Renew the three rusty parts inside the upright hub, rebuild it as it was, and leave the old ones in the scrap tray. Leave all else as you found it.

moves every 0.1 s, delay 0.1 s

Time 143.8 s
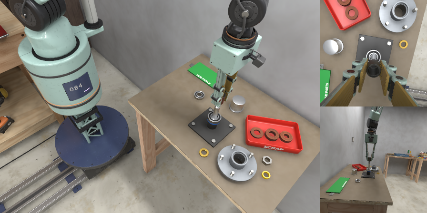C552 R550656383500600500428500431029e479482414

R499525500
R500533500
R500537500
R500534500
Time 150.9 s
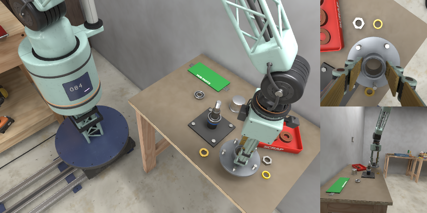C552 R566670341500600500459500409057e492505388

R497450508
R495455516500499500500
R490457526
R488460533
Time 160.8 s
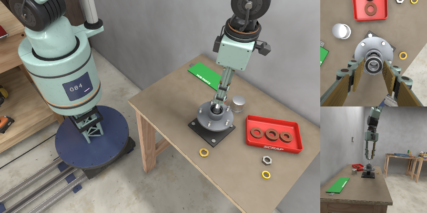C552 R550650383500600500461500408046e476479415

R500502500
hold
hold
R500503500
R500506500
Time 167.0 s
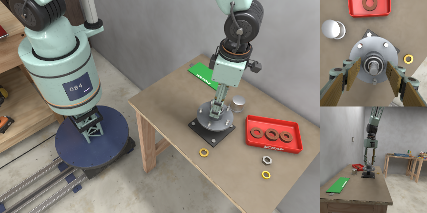C552 R550665383500600500461500408064e484486412

R500475500
R500469499500497500497
R497470494500484500500
R495476487500470500500
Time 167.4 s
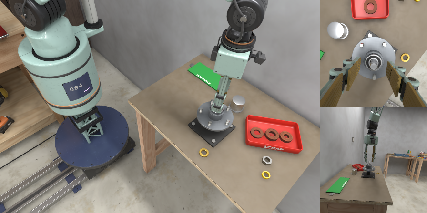C552 R550653383500600500466500406061e477480415

R492487477500464501500
R488496469500464501500
R487505465500466500500
R487512466500466500500
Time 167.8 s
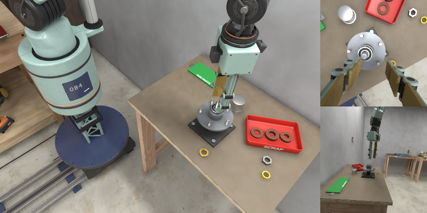C552 R546649372500600500518500402061e473479408

R488517468499466500500
R489524470499465501500
R489528473499464500500
R493534479499463500500
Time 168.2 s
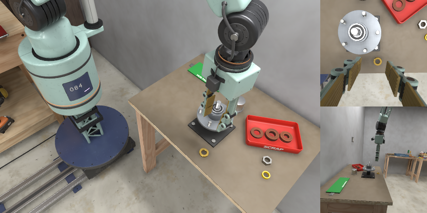C552 R540657358500600501565501424061e475485398

R495537487498462500500
R498539493498471500500
R498539498499487500500
R500532500
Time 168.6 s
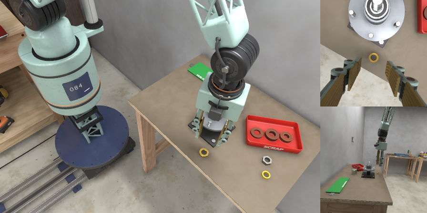C552 R539673353499600501593501462061e482495390

R500522501
R500512501
hold
R500500500
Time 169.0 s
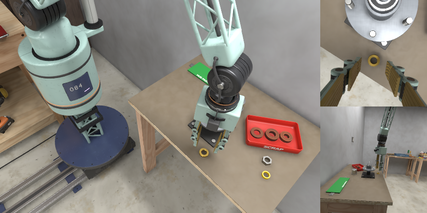C552 R538682353499600501593501462061e486499388

hold
R500500500500500499491
R500505500
R500512500
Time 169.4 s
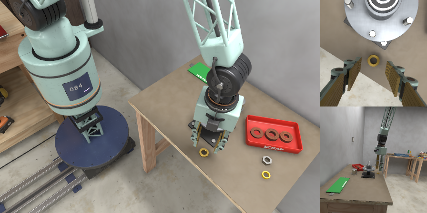C552 R538682353500600500593500462061e486499388

R500519500
R499520500
R500519499499500500500
R500516500
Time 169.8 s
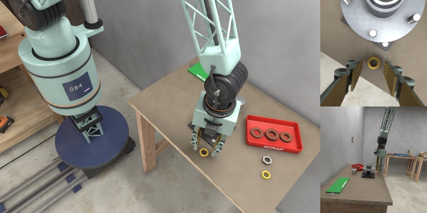C552 R538690353500600500593500462052e489504385

R500512501
R500506500
R500502500
hold
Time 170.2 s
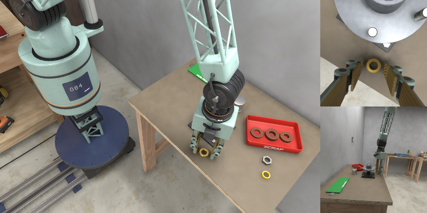C552 R538694353500600500593500462052e491506385

R500501500500500500460
R500500500500500500460
R500500500500500500460
R500500500500500500460
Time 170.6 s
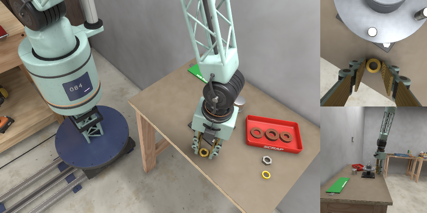C552 R538695353500600500593500462035e491506385

R500500500
hold
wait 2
R500489500
R500476500
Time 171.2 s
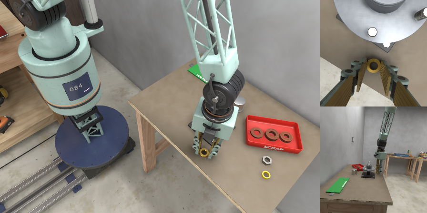C552 R538694353500600500593500462034e490505385

R500461500
R501454501
R502451508
R506452516
